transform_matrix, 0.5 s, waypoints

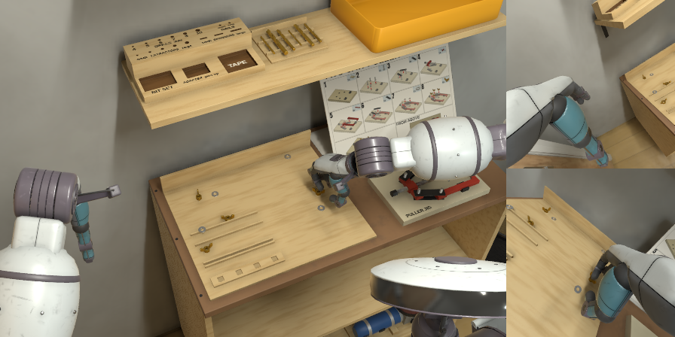R 713 -116 49, -1 0 -100, 98 18 -1, 16, tips 24 32 134, 26 84 135, 9 54 92. L 643 495 317, 0 0 -100, -100 0 0, 119, tips 22 14 152, 30 -130 154, 6 -130 154. Base. Camera -136 444 1195, 64 -26 -72, -40 -92 -2
right matrix: -0.176 0.984 -0.008 0.713 0.984 0.176 -0.003 -0.116 -0.001 -0.008 -1.000 0.049; gripper: 0.016; thumb: 0.024 0.032 0.134; index: 0.026 0.084 0.135; middle: 0.009 0.054 0.092
left matrix: 0.001 -1.000 -0.003 0.643 -1.000 -0.001 -0.001 0.495 0.001 0.003 -1.000 0.317; gripper: 0.119; thumb: 0.022 0.014 0.152; index: 0.030 -0.130 0.154; middle: 0.006 -0.130 0.154
base: 0.000 0.000 0.000

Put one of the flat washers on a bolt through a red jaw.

right matrix: -0.176 0.984 -0.008 0.711 0.984 0.176 -0.003 -0.103 -0.001 -0.008 -1.000 0.004; gripper: 0.017; index: 0.025 0.084 0.135; middle: 0.009 0.055 0.092
left matrix: 0.001 -1.000 -0.003 0.644 -1.000 -0.001 -0.001 0.495 0.001 0.003 -1.000 0.317
